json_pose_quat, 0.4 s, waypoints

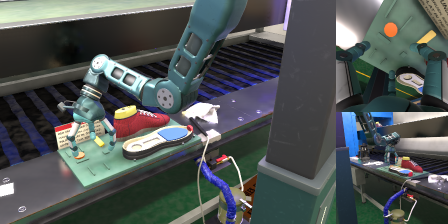R 474 97 863, -5 2 -100, -7 -100 -1, 99, tips 0 -63 153, 47 27 152, -48 28 152. Base. Camera -250 583 1400, 58 -68 -45, -76 -65 0
{"arm": {"position": [0.474, 0.097, 0.863], "rotation": [0.007, -0.999, 0.036, 0.025], "gripper": 0.099, "thumb": [0.000, -0.063, 0.153], "index": [0.047, 0.027, 0.152], "middle": [-0.048, 0.028, 0.152]}, "base": [0.000, 0.000, 0.000]}

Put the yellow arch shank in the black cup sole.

{"arm": {"position": [0.485, 0.088, 0.868], "rotation": [-0.070, -0.997, -0.032, -0.015], "gripper": 0.068, "thumb": [0.000, -0.049, 0.153], "index": [0.031, 0.018, 0.152], "middle": [-0.033, 0.019, 0.152]}}
